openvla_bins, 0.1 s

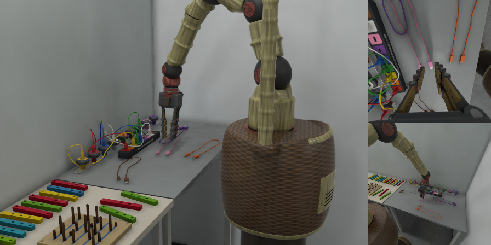R -66 50 2148, -5 99 16, 90 12 -43, 29. Base. Camera 734, 0 -96 -28

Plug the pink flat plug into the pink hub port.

127 136 131 125 118 126 56 128 128 128
